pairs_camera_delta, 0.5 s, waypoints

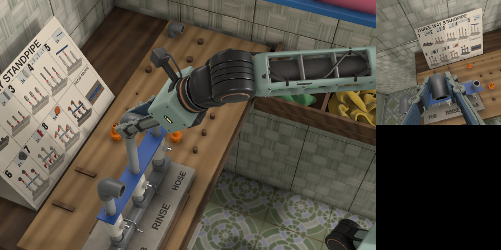R -109 -7 992, -63 24 74, 41 -70 58, 32. Base. Camera 1156, 0 -63 -78

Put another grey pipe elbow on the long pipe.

position x=-2 y=+15 z=+18 rotation rx=+0.2 ry=+0.2 rz=-0.1 grip=-32
